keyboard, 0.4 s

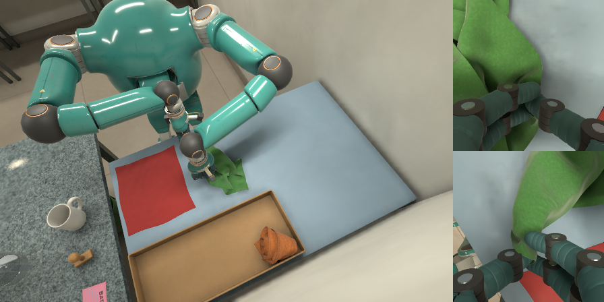R -183 739 432, 6 100 -5, 5 -5 -100, 0, tips 0 -3 146, 12 5 147, -12 3 148. L -117 794 304, 3 100 1, -84 4 -54, 0, tips 0 6 144, 12 2 144, -12 -4 146. Base. Camera 833, -5 89 45, 100 5 0

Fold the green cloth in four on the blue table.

R> d4 r57 s11 k1 q1 l1 L> d10 r43 s2 k1 q1
